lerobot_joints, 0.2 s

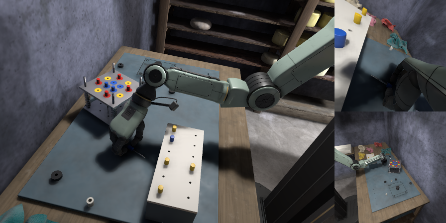R joints -9 28 71 29 -76 -52, 688 200 893, 0 0 -100, 51 86 0, 10, tips 22 36 129, 23 77 131, 8 53 89, -13 49 80. Torso joints 732. Base. Camera 547 664 1493, 5 -75 -66, -98 -17 12
{"j1.pos": -8.5, "j2.pos": 28.3, "j3.pos": 70.7, "j4.pos": 28.8, "j5.pos": -75.7, "j6.pos": -52.4, "grip.pos": 9, "thumb_x.pos": 22.2, "thumb_y.pos": 35.5, "thumb_z.pos": 129.0, "index_x.pos": 23.3, "index_y.pos": 77.3, "index_z.pos": 130.7, "middle_x.pos": 8.2, "middle_y.pos": 52.6, "middle_z.pos": 89.2, "ring_x.pos": -13.3, "ring_y.pos": 48.6, "ring_z.pos": 79.6, "t1.pos": 732.4, "forward.pos": 0.0, "left.pos": 0.0, "turn_left.pos": 0.0}

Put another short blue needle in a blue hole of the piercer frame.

{"j1.pos": -8.5, "j2.pos": 28.4, "j3.pos": 72.4, "j4.pos": 28.6, "j5.pos": -77.2, "j6.pos": -51.5, "grip.pos": 9, "thumb_x.pos": 22.3, "thumb_y.pos": 35.6, "thumb_z.pos": 129.0, "index_x.pos": 23.1, "index_y.pos": 77.2, "index_z.pos": 130.6, "middle_x.pos": 8.1, "middle_y.pos": 52.8, "middle_z.pos": 89.5, "ring_x.pos": -13.3, "ring_y.pos": 48.9, "ring_z.pos": 79.5, "t1.pos": 732.5, "forward.pos": 0.0, "left.pos": 0.0, "turn_left.pos": 0.0}
